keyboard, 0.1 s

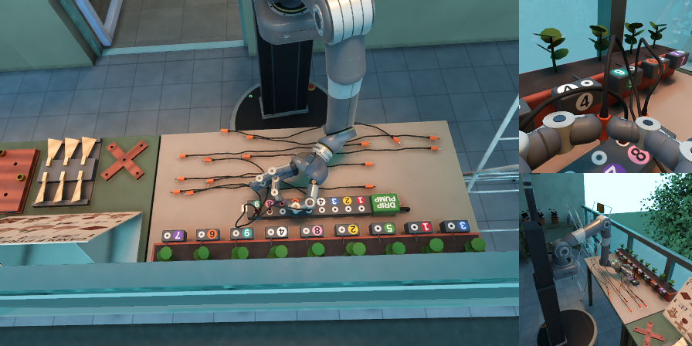R 4 922 321, -63 18 -75, -76 0 65, 3, tips 0 -16 158, 30 95 176, 0 11 160, -30 100 175. Base. Camera 1009, -6 91 41, 100 7 0

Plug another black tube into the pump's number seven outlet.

> f3 s1 x3
